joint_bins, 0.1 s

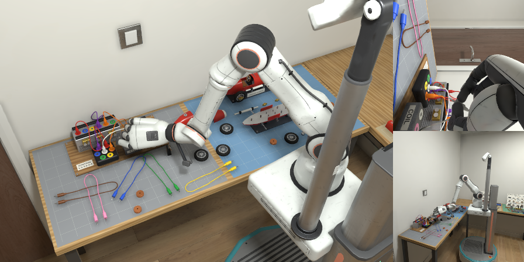R joints -37 38 124 12 -68 -35, 600 411 122, 84 10 -53, 6 96 28, 0, tips 27 60 155, 25 85 156, 9 64 88, -14 61 79, -31 59 72. Torso joints 579. Base. Camera -434 764 1269, 58 -36 -73, -54 -84 -1

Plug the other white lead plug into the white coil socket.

134 127 129 110 128 147 1 128 128 128 128 128 128 128 128 128 128 128 128 128 128 128 128 128 128 128
